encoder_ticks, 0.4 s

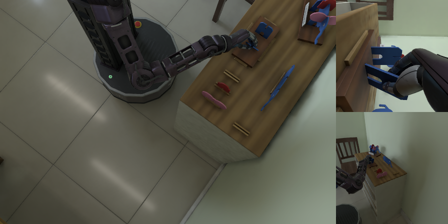R joints 30 28 -51 102 18 -25 -27, 553 18 862, 82 11 -57, 12 93 36, 2, tips 13 31 104, 18 45 105, 4 44 105, -11 43 102, -23 42 92. Torso joints 645. Base. Camera 450 -574 1948, -7 19 -98, 91 41 1
2388,2365,1467,3209,2253,1765,1741,2,13,31,104,18,45,105,4,44,105,-11,43,102,-23,42,92,645,0,0,2048

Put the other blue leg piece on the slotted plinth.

2494,2323,1391,3217,2262,1535,1700,0,13,33,104,17,43,105,4,44,105,-11,43,102,-23,42,92,645,0,0,2048
